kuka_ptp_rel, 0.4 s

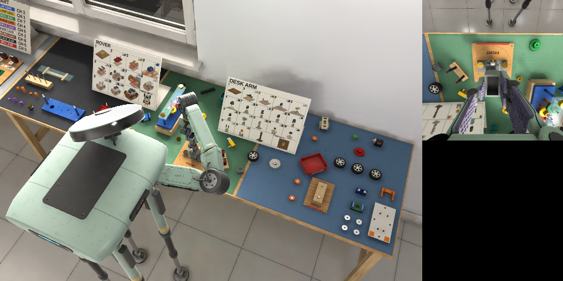R joints 94 103 -61 134 -60 100 -134, 498 -114 193, 0 1 -100, 0 100 1, 27. Torso joints 592. Base. Camera -420 -670 1669, 51 26 -82, 41 -91 -3

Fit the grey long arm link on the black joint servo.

PTP_REL {A1 0.06, A2 -1.28, A3 -2.21, A4 1.61, A5 -2.28, A6 -1.15, A7 0.49}
GRIP(15.9)
